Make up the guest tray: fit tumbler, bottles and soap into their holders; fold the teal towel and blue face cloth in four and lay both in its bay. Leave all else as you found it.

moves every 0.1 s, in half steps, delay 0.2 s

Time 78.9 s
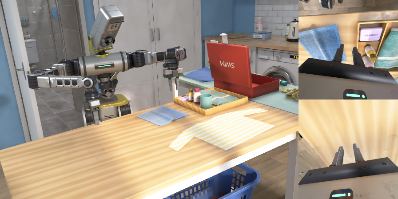C518 R426649620504599490538489408029e352591637 L525635685499600496600501505028e551593754

R545504558500504500500 L434518447506570497500e507478401
R545502558 L434522453501572496500
R546502559501504501500 L435526456497572497500
R545502558503504500500e555492496 L430532460494570497503
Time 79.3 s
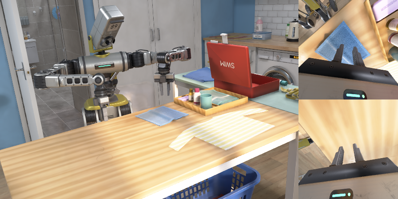C518 R436649632504599490536489407029e361591635 L511639674501600500588499453028e553588732

R542502552503504500500e551494498 L431536463493570496500
R537502548500502500503 L431536466493570496500
R534502542500502500500 L439532471494560497500
R530504538 L452526478496548499500
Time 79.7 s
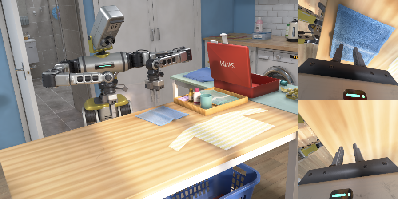C518 R445650644503600491533490406033e373590634 L496646666503600495552494415031e550588714

R518502525501502499500 L474514487499526499500
L491504495499508499500
hold
hold
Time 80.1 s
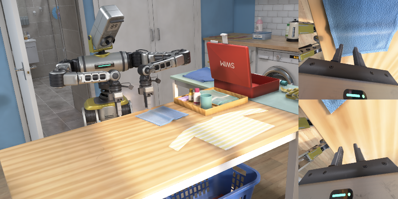C518 R449650649503600491532491406032e378590634 L489650663503600493531492405031e547589707

hold
hold
B500500501
B500500509
B500500524
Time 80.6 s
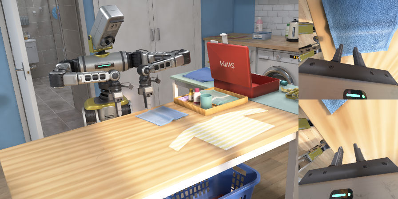C518 R449650649504600491532491406032e378590634 L489650663503600493531492405031e548589707

L501500501 B500500541
R503500500 B500500555
L501500501 B500500564
R501500502 L501500502 B500500567
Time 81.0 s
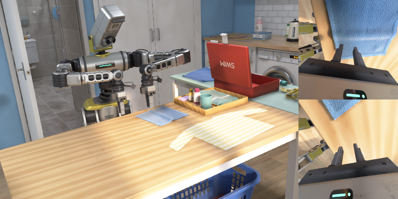C518 R456650652504600492540491409032e389591630 L495650669503600493540492409031e550589721

B500500564
B500500557
B500500546
B500500531
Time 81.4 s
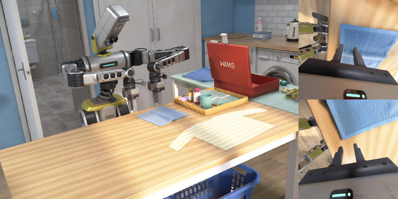C518 R472650660506600493557491418032e410591626 L507650685504600494557492418031e550589746

L499500498 B500500514
R499500498 L498500496
hold
hold
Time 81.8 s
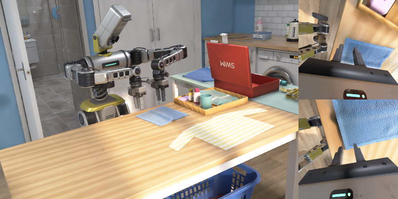C518 R477650664506600493563491423032e416590625 L510650691505600494563492423031e549589753

hold
R496520497 L498520496
R493538495501502502500 L495540494499502498500
R493544495 L495546494
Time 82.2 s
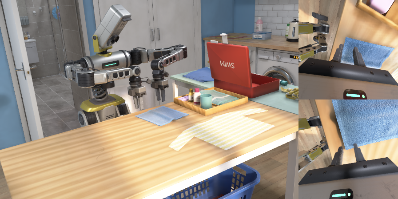C518 R477651664506600493563491423032e415591625 L510650691505600494563492423031e549590752

R496538496500502500500 L497538495
R499526498 L498526496
R500516500 L499516498
R500508500 L500508500
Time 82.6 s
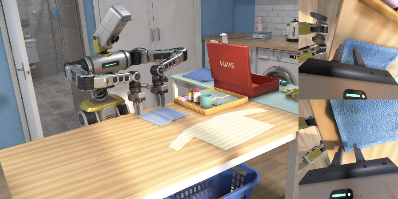C518 R476659663506600493562491422032e415596625 L509659690506600494562492422031e549594750

R500504500500500500497
R500502500500500500509
hold
hold
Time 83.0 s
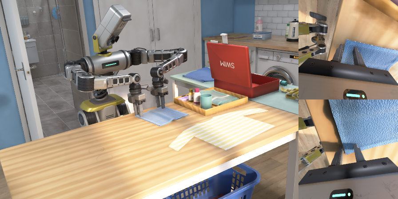C518 R476661663506600493562491422032e415596625 L509661689506600493562491422031e549594750

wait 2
R498502501500500500490 L500502500500500500490
R498502501500500500490 L499502503500500500490
R498502501500500500490 L497502504500500500490
R497502504500500500490 L497502504501500502490
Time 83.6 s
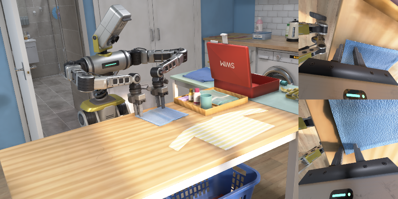C518 R476661663506600493562491422022e415596625 L509661689506600493562491422021e549594750

R497502504500500500492 L497502504501500502490
R497502504501500502494 L499502503500500500494
L499502503500500500494
hold
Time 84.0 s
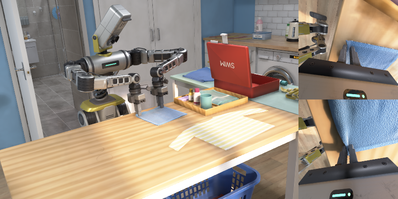C518 R475660664506600493562491422005e415596625 L509660690505600493562491422005e549594750

hold
R508490489501500502500 L508490489504500503500
R520478477504500504490 L518478478506500504490
R527468469507500505500 L524470468507500505500
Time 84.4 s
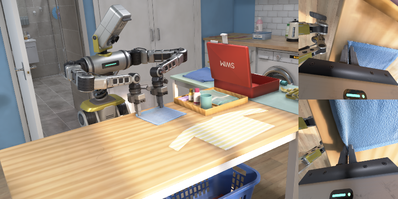C518 R476659662505600494562492422004e415596625 L510659689504600495562493422004e549594750

R529466468507500505500 L526466467505500506500
R529466468504498504500 L525464465504500504500
R530466467504498504500 L527466464504498504500
R532468461504500503500 L529468461504498503500
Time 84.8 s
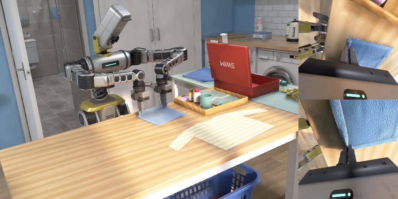C518 R483652655501600499563498422004e416593626 L515652682501600499562499422004e549591746

R536470455 L535470458e495484471
R537476454 L537476454e494484470
R538484452 L540484451e493490468
R541504448496500497500 L542504450499500498500e492502466
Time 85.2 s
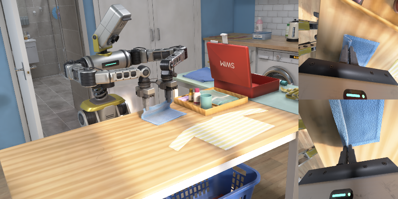C518 R490646646500600500563500422004e420589627 L523646672500600500563500422004e548588741

R543518447 L541518448496500497500e492508466
R537526457496500497500 L536526455496500496500e493512472
R528522466496500497500 L528524466e494512479
R515516481 L516514483e496508488
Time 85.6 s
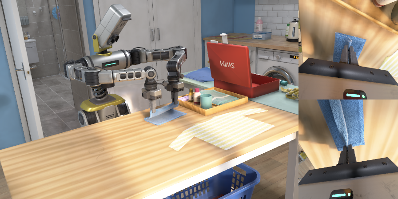C518 R498649637501600498563498422004e425591631 L530649663501600498563498422004e546589734

R505504493 Le499498498
L500500500
hold
hold
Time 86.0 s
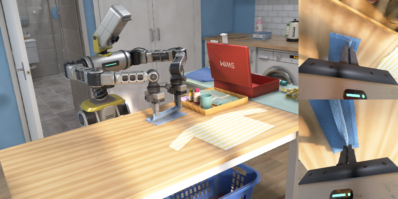C518 R500651634502600497563497422004e427593632 L532651661502600498563497422004e545590732

R502510495493502495500 L506510490493502495500
R504520489487502488500 L512520483486504489500
R505528488488502490500 L512528485487504491500
R506528490493502495500 L510528488493502495500
R505522493496502497500 L507522492496500497500
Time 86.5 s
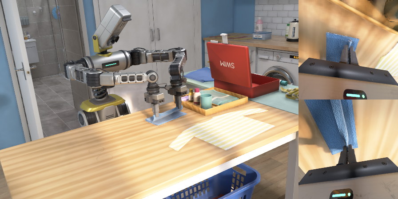C518 R500654633507599492562489422004e425594630 L534654658507599491561489422004e546592733

R502516495497500499520 L504516496499500498520
R501510497 L502508499499500498500
hold
L500500500
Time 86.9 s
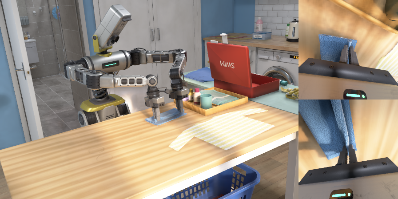C518 R501658631508599489561486422024e425595631 L535658657508599489561486422024e546593732

R502498499 L501500497
R508498489 L508500489
R518498478 L516498478
R523496470 L520494472
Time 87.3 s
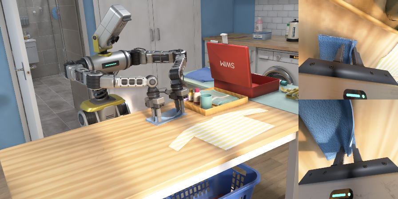C518 R501658631508599489561486422024e426595631 L535658656509599489561486422024e545593732

R523488470 L520488474
R515468481 L514470484
R504452496 L504452496
R495450507 L494448505
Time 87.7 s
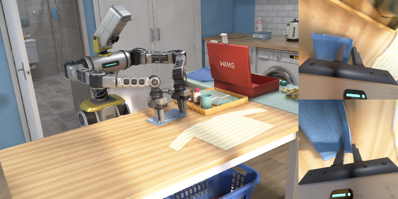C518 R506655625508599489561486422024e430594634 L540655651508599489561486422024e544593728

R491458509 L490460512
R493478508 L495478507
R497492504 L499492503
hold
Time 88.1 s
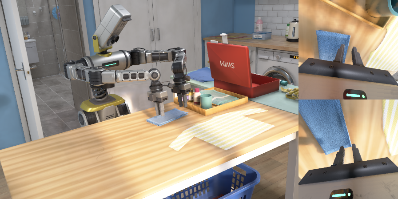C518 R505646626508599489561486422024e428590633 L538646652509599489561486422024e545589730

hold
R455488487503504501517 L487502500499476503504e498494496
R409474474506506504535 L475502499500452504508e495490489
R382466465506508504500 L466502499501440506500
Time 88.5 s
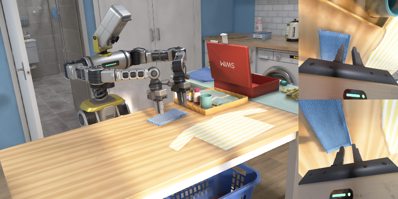C518 R502645626508599489560487421026e425589631 L538646653508599489566486426028e544589729

R380466466506508504520 L466502499501438506504
R383466467507508505500 L468502498501436506500
R383466467507508505518 L466502499501436506504
R381466468507508505500e395484483 L466502499501436506500
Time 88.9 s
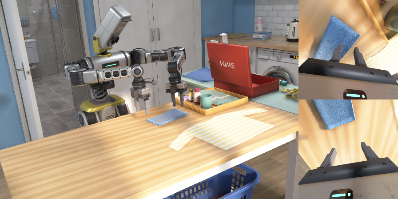C518 R474637618504600494555493417091e402586620 L530647652508600494594491468040e543588726

R381466468507508505515e395480492 L466504499502436508503
R389466471507508505500 L466504499502436508500
R404474474507506505500 L466504499501436506504
R443482484 L465502497501436506500
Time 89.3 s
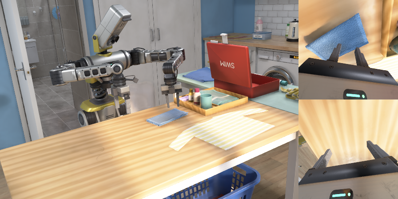C518 R452631612502600498551498414110e380583618 L523647652505600498599495509043e541589722

R479494495 L466502499501438506503
L472502498501444506500e495498489
L477502498500456504500e496496491
L487500500501474502500
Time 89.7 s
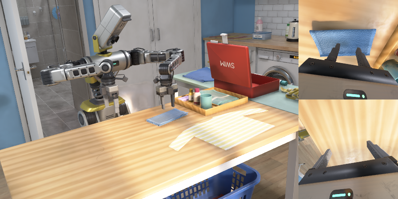C518 R445628610500600500550500414110e374583619 L516648651501600500583500555050e540589720

hold
L500500500
hold
L501504497
L509520491500498500500
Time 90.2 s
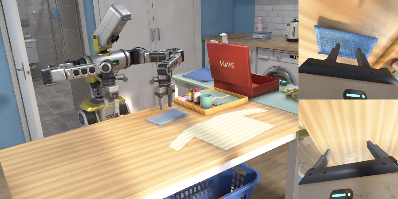C518 R445629610500600500550500414110e374582619 L514648652500600500579500561050e540589719

L517538485500494500500
L519546484
L514544488498496501500
L508534494
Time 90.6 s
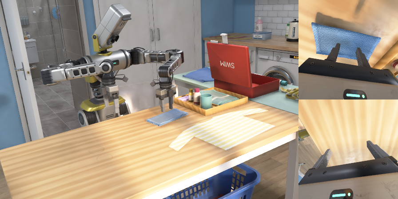C518 R445629610500600500550500414110e374582619 L517653649500600501577500563050e539593717

L504522498
L501510497
hold
hold
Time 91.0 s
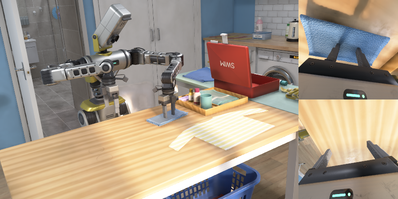C518 R445629610500600500550500414110e374582619 L518659648500600500576500564050e538595717

hold
L499502503500500500490
L499502503500500500490
L499502503500500500490
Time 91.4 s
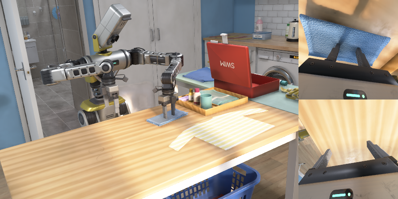C518 R445629610500600500550500414110e374582619 L518659648500600500576500564040e538595717

L497502504502500499490
L497504504502500499490
L497504504500500500490
L500502504500500500490
